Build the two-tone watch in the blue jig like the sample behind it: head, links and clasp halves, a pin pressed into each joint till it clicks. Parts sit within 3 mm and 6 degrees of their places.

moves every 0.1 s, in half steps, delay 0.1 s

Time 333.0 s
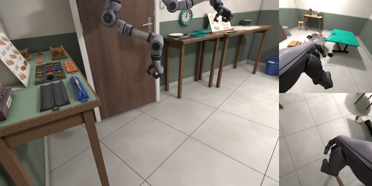C528 R516604501440576523578562499006t515532608i522561610m505544574r489540566l473538559e460514514 L652536572462577450416493553032t515486609i524421611m505457574r489460566l473462559e570504617

R477550562527440460500
R479548562522440454500
R481548560515444449500
R481548560509448444500
R481546556501452441500
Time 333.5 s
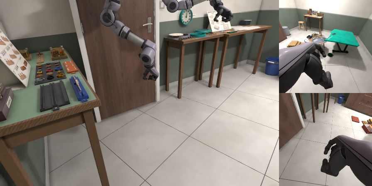C528 R510619517462592513579525556006t515532608i522561610m505544574r489540566l473538559e458513518 L652536572462577450416493553032t515486609i524421611m505457574r489460566l473462559e570504617

R484540545493460448500
R486532532489470457500
R493518517492482474500
hold
hold
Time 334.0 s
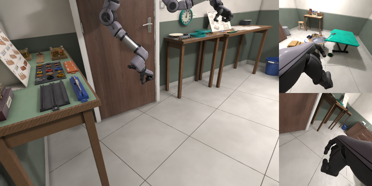C528 R508629528500600502561498579006t515532608i522561610m505544574r489540566l473538559e456512522 L651536572462577450416493553032t515486609i524421611m505457574r489460566l473462559e570504617

hold
hold
R500502500 L500502500
R500506500 L500506500
R500512500e498512499 L500512500e500514500
R500518500e496522499 L500520500e500524500
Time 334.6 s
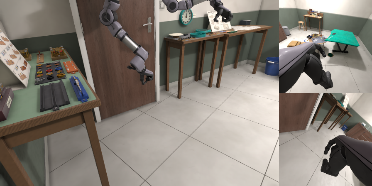C528 R508629528501600502561498579006t515532608i522561610m505544574r489540566l473538559e456513522 L652536572462577450416493553032t515486609i524421611m505457574r489460566l473462559e570504617

R497524500e496528499 L500526500e500530500
R499530502e498532499 L500530500e500532500
R502538501e501538498 L500536500e500538500
R500544500e502542497 L500542500e500542500
R500548500e505546496 L500548500e500542500
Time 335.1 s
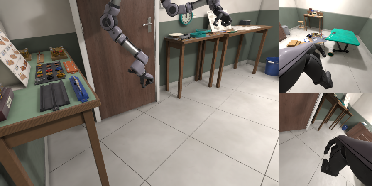C528 R508637528501600502561498579006t515532608i522561610m505544574r489540566l473538559e456520522 L652544572462577450416493553032t515486609i524421611m505457574r489460566l473462559e570512617

R500550500e508546496 L500552500e500542500
R500548500e505546496 L500550500e500542500
R500542500e501542498 L500542500e500542500
R500538500e498540499 L500538500e500540500
R500538500e498540499 L500538500e500540500
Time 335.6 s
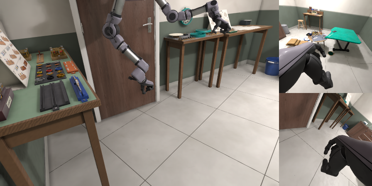C528 R508650528501600502561498579006t515532608i522561610m505544574r489540566l473538559e457533521 L652557572462577449416493553032t515486609i524421611m505457574r489460566l473462559e570524617

R500542500e501542498 L500540500e500542500
R500542500e501542498 L500542500e500542500
R500540500e498540499 L500540500e500542500
R500540500e500542497 L500542500e500542500
R500540500e498540499 L500540500e500542500
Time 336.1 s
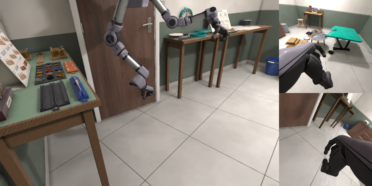C528 R508661528501600502561498579006t515532608i522561610m505544574r489540566l473538559e457544521 L652568572462577449416493553032t515486609i524421611m505457574r489460566l473462559e570535617

R500542500e501542498 L500542500e500542500
R500542500e501542498 L500542500e500542500
R500540500e500540497 L500540500e500542500
R500540500e498540499 L500540500e500542500
R500542500e501542498 L500542500e500542500
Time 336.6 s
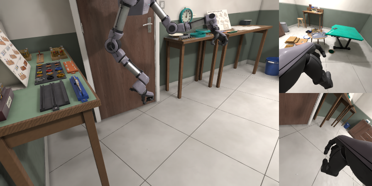C528 R508672528501600502561498579006t515532608i522561610m505544574r489540566l473538559e457555521 L652579572462577449416493553032t515486609i524421611m505457574r489460566l473462559e570546617

R500542500e501542498 L500542500e500542500
R500540500e498542499 L500540500e500542500
R500538500e498540499 L500538500e500542500
R500542500e501542498 L500542500e500540500
R500544500e501542498 L500544500e500542500
